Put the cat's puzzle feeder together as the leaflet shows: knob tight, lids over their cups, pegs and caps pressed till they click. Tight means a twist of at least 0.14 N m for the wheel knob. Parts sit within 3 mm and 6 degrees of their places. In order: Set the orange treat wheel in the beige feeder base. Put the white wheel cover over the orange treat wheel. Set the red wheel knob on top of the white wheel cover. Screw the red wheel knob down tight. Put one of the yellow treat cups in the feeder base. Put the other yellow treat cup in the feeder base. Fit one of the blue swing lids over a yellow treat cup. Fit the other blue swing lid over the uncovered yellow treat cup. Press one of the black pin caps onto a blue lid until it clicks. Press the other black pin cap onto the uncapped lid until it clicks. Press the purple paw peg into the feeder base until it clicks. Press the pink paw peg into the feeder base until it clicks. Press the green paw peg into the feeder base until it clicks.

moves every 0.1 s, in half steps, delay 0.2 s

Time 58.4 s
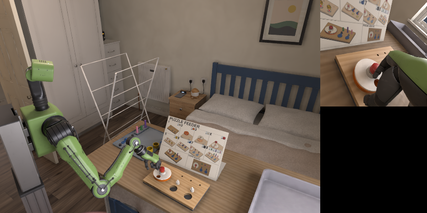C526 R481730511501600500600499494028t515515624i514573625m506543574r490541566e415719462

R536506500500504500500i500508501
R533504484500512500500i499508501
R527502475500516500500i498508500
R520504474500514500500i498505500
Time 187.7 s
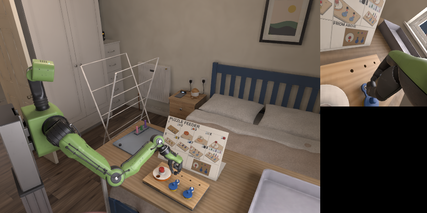C526 R515727495498598480600500492005t516533624i516561625m507545563r490544555e434705466

R500518500
hold
hold
hold
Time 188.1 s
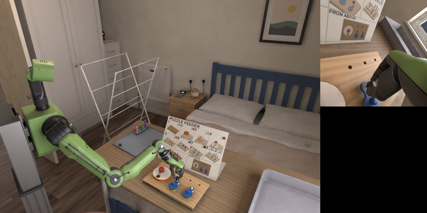C526 R516732492498598479600500492005t516533624i516561625m507545563r490544555e433706464

hold
R499494503
R499486504
R501490504499496498500
R501500504499494496500
R501512502499494498500
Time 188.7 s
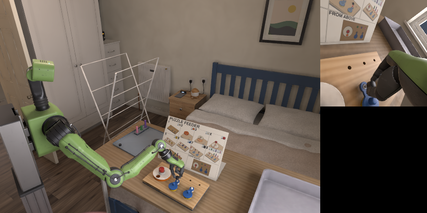C526 R516730492498598479600500492005t516533624i516561625m507545563r490544555e434705464

R501518502
R501514502500498500500
hold
hold
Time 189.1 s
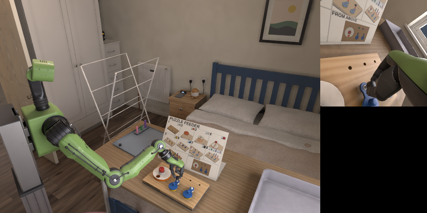C526 R516731492501598478600498496005t516533624i516561625m507545563r490544555e433706464

hold
hold
R501508502
R501512502
R499514503
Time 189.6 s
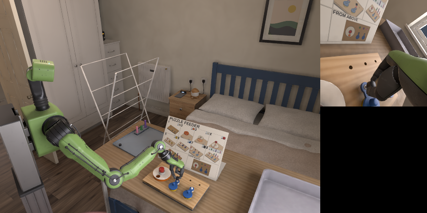C526 R517732492501597478600498497005t516533624i516561625m507545563r490544555e433706463

R499512503
R499510503
hold
hold
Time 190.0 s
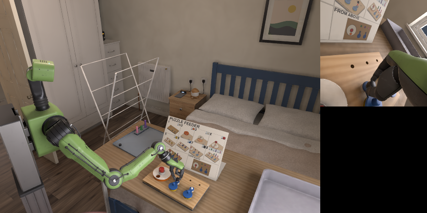C526 R516734492501598478600498497005t516533624i516561625m507545563r490544555e432707463

R501502502
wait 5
R501506502t502524491i504476491
R501510502t502527489i504473489
R499514503498498501500i504473488
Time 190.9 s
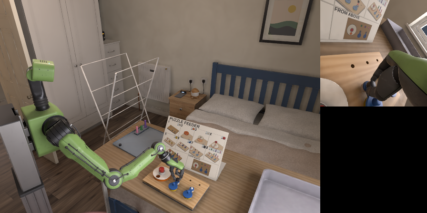C526 R516734492501598478600498497005t516533624i516561625m507545563r490544555e432707463

R499516503t504527489
R501518502500498500500t507525490i502475489
R499520498i503477490
Rt507524491i504478491
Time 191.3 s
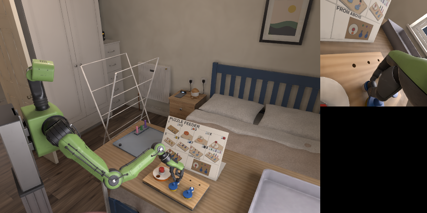C526 R517735493501598478600498498005t512533624i516560625m507545563r490544555e432707463

Rt507522492i504479492
Rt506522492
Ri504480492
hold
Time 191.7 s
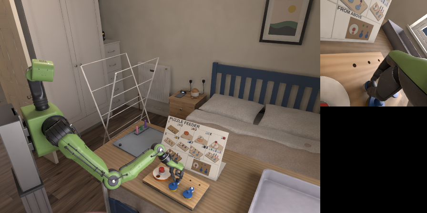C526 R516736493502598478600497499005t514533624i516561625m507545563r490544555e431708463

R500512500t505521492
R501508502499502503500t506523491i502478491
R501504502t506525490i502476490
R501502502t504520493i501480492
R501502502t501507498i500493498
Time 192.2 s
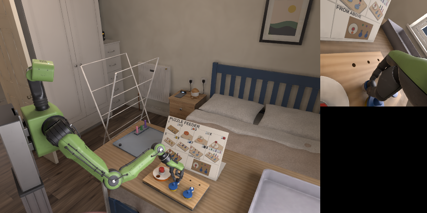C526 R516736492501598478600498498005t515533624i519561626m507545563r490544555e431707463

R501502502500502500500t499499500i501501500
Rt500498500i501502500
Rt500497500i501503500
Rt500496500i500504500
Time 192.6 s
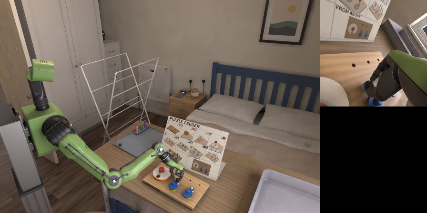C526 R516735492501598478600499497008t515531624i518562626m507545563r490544555e432707463

Rt500494500i499506500m500499505r500498504
Ri498505500m500500506r500497506
Ri498503500m499500506r500498507
Ri498501500m499500506r500499506
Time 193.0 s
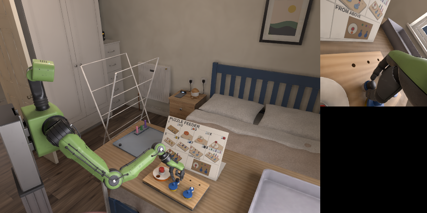C526 R517735492501598478600499497015t515526624i518568626m507544566r490542558e432707463

R499500503
R499490503m500499503r500500503
R497476503500502500500t500501500i499498499m500500502
R482462515503506501500i499499499r500500501
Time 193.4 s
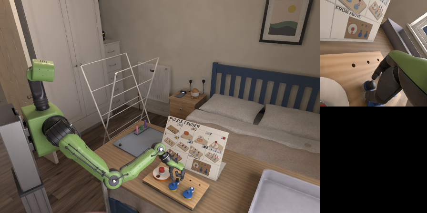C526 R516735492501598478600499497018t515524624i515570626m506544573r490541565e432707463

R467454527504504501500i500499500
R462468530497490499500
R460488531492474501500
R454498538490468501500
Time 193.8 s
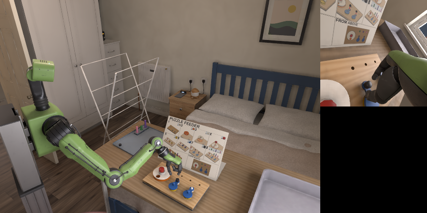C526 R512726496501598479600498496016t515525624i515569625m506543574r490541566e432707464

R443500544492466501500
R435504551494464500500
R430504555496464499500
R426504556496466501500
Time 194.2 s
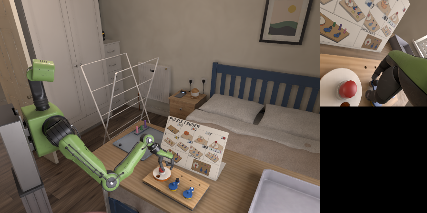C526 R500725503507596473598499520016t515525624i515569626m506544574r490541566e427711464

R426504556498466501500
R428504555498464501500
R430504553498464501500
R441504544496466499500
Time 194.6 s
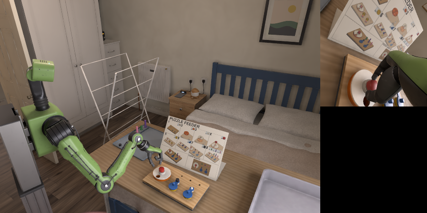C526 R485725515515595474589499546016t515525624i515569626m506544574r490541566e418718468

R453508536495468498500
R456514532500476500500
R456522532503484503500
R470526523504492505500
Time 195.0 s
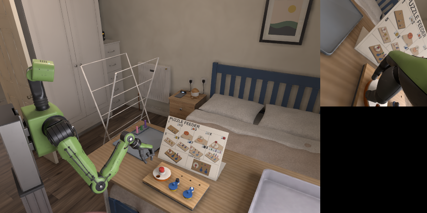C526 R473726523522594476574500567016t515525624i515569626m506544574r490541566e408724473

R484526514
R494518506501500502500
hold
R499502503500500500500
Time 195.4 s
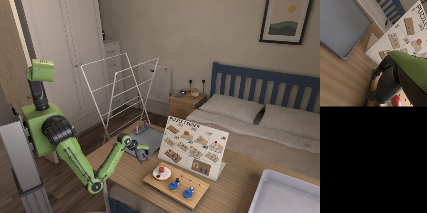C526 R467730527521596479570500571016t515525624i515569626m506544574r490541566e401726475

hold
hold
B500500507
B500500520
R499504503 B500500535
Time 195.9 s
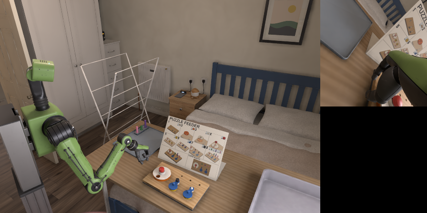C526 R467730527521596479570500571016t515525624i515569626m506544574r490541566e401726476

R499504504500500500500 B500500547
B500500558
R499502503 B500500566
B500500571
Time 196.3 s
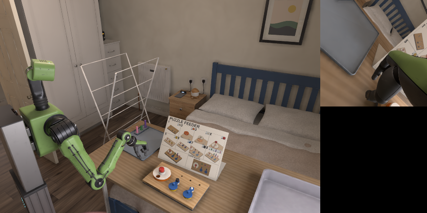C526 R463731543523596482561500579016t515525624i515569626m506544574r490541566e402726482

B500500572
B500500571
B500500568
B500500561
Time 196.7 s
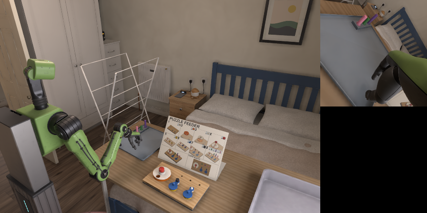C526 R450731570526596487543500590016t515525624i515569626m506544574r490541566e404726497

B500500552
B500500540
B500500527
R499502498 B500500513
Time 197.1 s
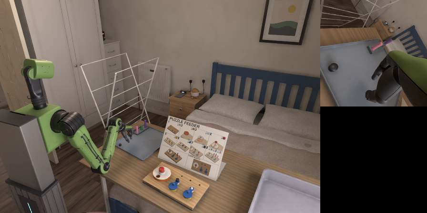C526 R435731589528596492526500597016t515525624i515569626m506544574r490541566e403726510

hold
hold
hold
hold
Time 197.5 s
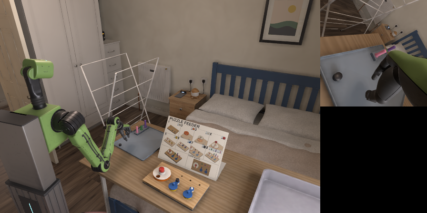C526 R432730593529596493523500597016t515525624i515569626m506544574r490541566e402726514

Rt500501500i500498500
Rt500505499i500494498m500500499r500500499
R498504501t500501500i500499500m500500501r500499500
R490508501500496500500m500500501
R480514503500492500500t500498501m500500501r500500501
R465522504500486500500
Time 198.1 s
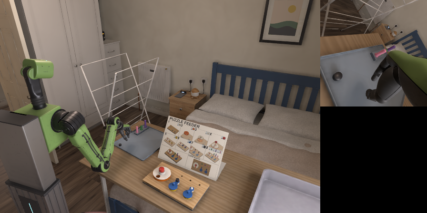C526 R432731592528596493523500597012t515528624i515565625m506543574r490540566e402727514

R451530507500480500500
R443534507500476500500
R445538507499476498500
R459540504500482500500
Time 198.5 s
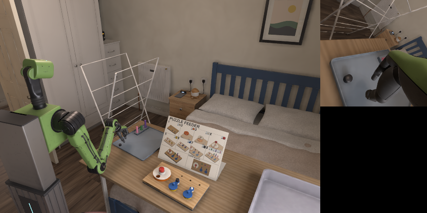C526 R425735593529596496512500599015t515526625i515568626m506543574r490540566e395728512

R475538502
R490530501501498502500
R496522501
R498514501
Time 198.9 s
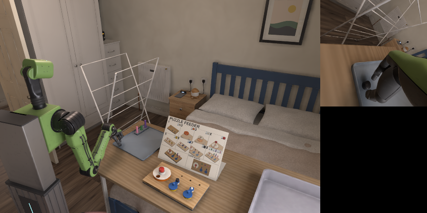C526 R416743594529596500499500600015t515526625i515568626m506543574r490540567e385730509

hold
hold
Rt501506500i500495500
hold
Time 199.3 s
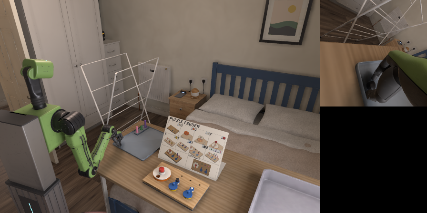C526 R415745594529596500499500600014t514526625i515568626m506543574r490540567e384730508

Rt500506500i500494500
Rt500501499i500497499
Rt500507498i501491498m500500499r500500498
Rt501514495i502486495m500500497r500500497
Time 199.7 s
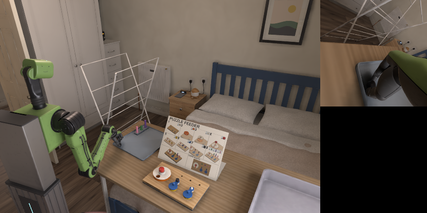C526 R415745594529596500499500600007t515531625i515564626m506543574r490540567e384730508

Rt501511497i502489497r500500497
Rt501509498i501491498m500500497r500500497
Rt501507498i501494498m500500497r500500497
Rt501508498i501492498m500500497r500500497
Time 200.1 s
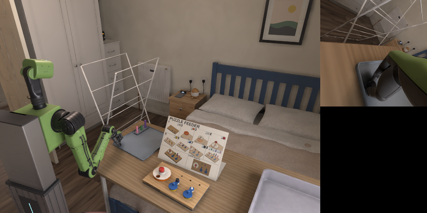C526 R415745594529596500499500600005t515532624i515562625m506544572r490540563e384730508

Rt501507498i501494498m500500497r500500497
Rm500500497r500501497
R501502502m500500497
R503494501m500500497r500501498
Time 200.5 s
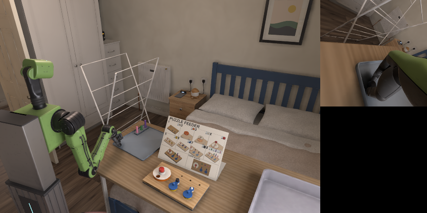C526 R415745594529596500499500600006t515532624i515562625m506544568r490540560e384730507

R504482501499500498500m500500497r500501498
R517470500499506498500i501493498m500501498
R537462502500514500500
R557452505500522500500
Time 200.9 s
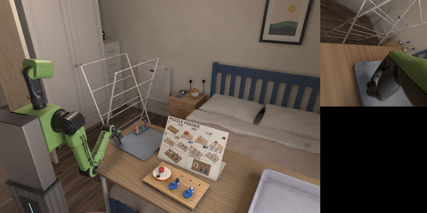C526 R416742594529596500500500600006t515532624i515562625m507544564r490542557e385730509

R574444505499528498500
R584438504499530496500
R586436503499532496500
R584438504499532496500
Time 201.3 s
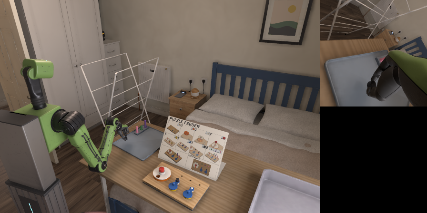C526 R430731595530595495518500598006t515532624i515562625m507545564r490542556e397727515

R584438504499530496500
R584436504499530496500
R586436503499532498500
R586438503500532500500
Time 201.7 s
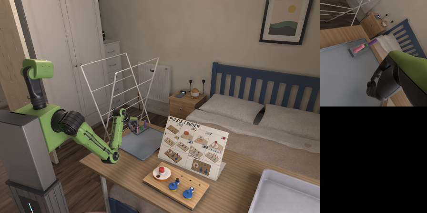C526 R449716596529595487540500592006t515532624i515562625m507545564r490542556e415719524

R585436501502530499500
R581440501503528501500r500501500
R575446501503526503500
R557460499503520501500t501508498i501492498
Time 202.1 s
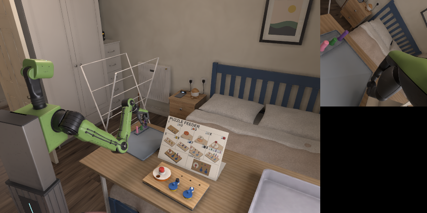C526 R467702597525595481561500579006t515532624i515562625m507545564r490542556e429707532

R537474497503512501500t501507498i501493498
R518488498502506499500m500500499
R506496500
R502502499
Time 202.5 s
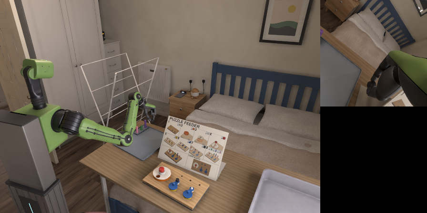C526 R478694597520596479571500571006t515532624i515562625m507545564r490543556e436697537

hold
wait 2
R499502498 B500500499
B500500491
B500500476
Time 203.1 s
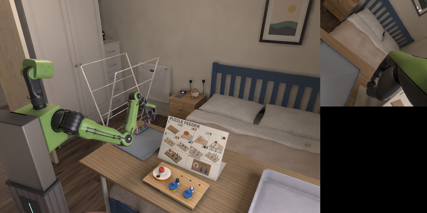C526 R478694597521596479571500570006t515532624i515562625m507545563r490543556e436697537

R501502497 B500500461
R503502497 B500500448
B500500438
R499502498500502500500 B500500432
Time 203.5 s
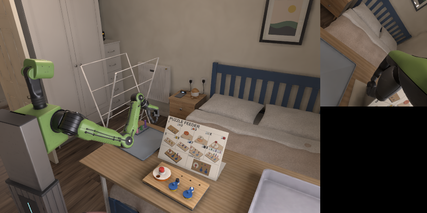C526 R485694587520596478576500566006t515532624i515562625m507545563r490543556e439697530

B500500430
R500502500500500500500 B500500430
R500500500 B500500433
B500500440
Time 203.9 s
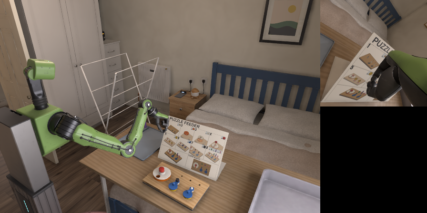C526 R500694555514596474588500548006t515532624i515562625m507545563r490543556e443697508

B500500450
B500500461
R499504503 B500500476
B500500490
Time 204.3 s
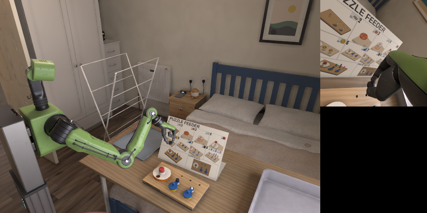C526 R508693523509596472595500531006t515532624i515562625m507545563r490543556e444696487

R499502503
hold
hold
hold
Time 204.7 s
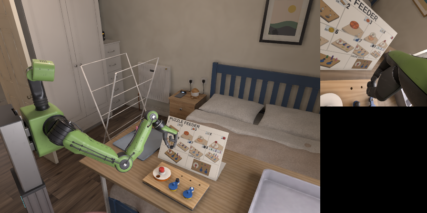C526 R509694515508596472596500527006t515532624i515562625m507545563r490543556e443697483

hold
R500510500e503502503
R500524500e503516503
R500538500e503530503
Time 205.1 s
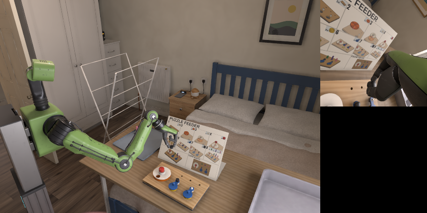C526 R509694515508596472596500527006t515532624i515562625m507545563r490543556e443697483

R500548500500500500500e503538501
R500552500e500542500
R500550500e501540502
R500544500e503538503
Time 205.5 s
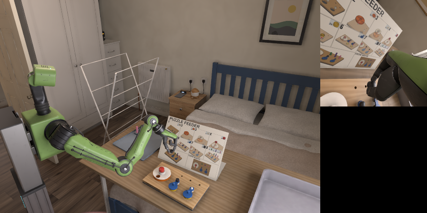C526 R508703515508596472596500527006t515532624i515562625m507545563r490543556e443704483

R498544501e503538503
R500542500e503536503
R500540500e505534502
R500542500e505536502
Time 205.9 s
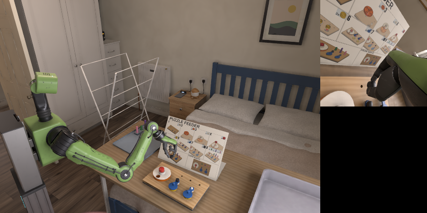C526 R508712515508596472596500527006t515532624i515562625m507545563r490543556e442714482

R500544500e503538503
R500538500e506534504
R500526500e508526506
hold
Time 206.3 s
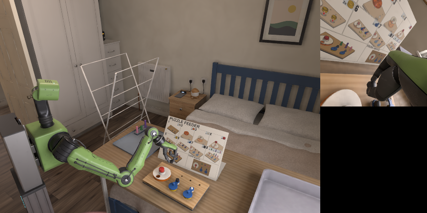C526 R509721515508596472596500527006t515532624i515562625m507545563r490543556e443723482

hold
hold
R498506501
hold
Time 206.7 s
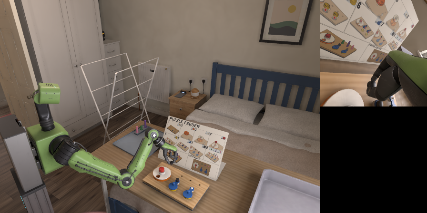C526 R509723515508596472596500527006t515532624i515562625m507545563r490543556e443726483

R501504497
R507504489500504500500
R517506477500508500500
R533508456497514499500
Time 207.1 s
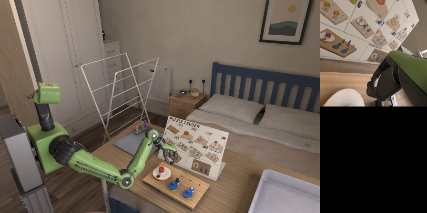C526 R509724515508596472596500527006t515532624i515562625m507545563r490543556e443727483

R547510436497520499500
R557514422497524499500
R561514415497526499500t502508498m500500501
R562514412500528500500t501510497i501491497
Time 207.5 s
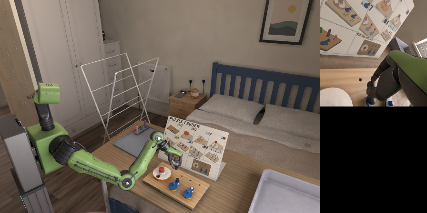C526 R517725504504595469599500514006t515532624i515562625m507545563r490543556e445724478

R561512415502528499500t501512497i501489497m500501500
R553514422504524499500t501513496i502488496m500500499
R543516436504520499500t501514496i502486496r500500499
R525520462503512497500t502515495i503484495
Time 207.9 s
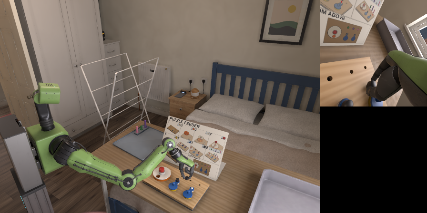C526 R531728486497595470600501493006t516533624i515562625m507545563r490543556e449717471

R509524484501506497500t501515495
R501518496t501513496i502486496
Rt500508498i500492498
Rt500506498i500493498
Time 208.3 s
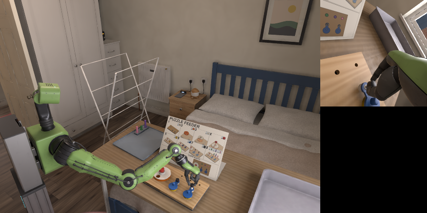C526 R536732479495596472599500485005t516533624i516562625m507545562r490543555e451714468

Rm500500501r500500501
hold
hold
hold
